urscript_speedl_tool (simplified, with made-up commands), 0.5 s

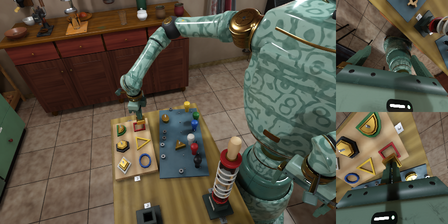R -181 714 699, 1 100 0, 12 0 99, 5. L 325 590 242, -3 100 -2, -63 0 78, 110. Base. Camera 810, -4 70 71, 100 6 0

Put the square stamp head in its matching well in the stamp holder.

right: speedl(in_tool([0.023, -0.009, 0.044, 0.00, 0.00, 0.00]), a=5)
right: rq_move(255)
left: speedl(in_tool([0.000, 0.000, 0.000, 0.00, 0.00, 0.00]), a=5)
left: rq_move(0)
set_base([0.000, 0.000, 0.000])
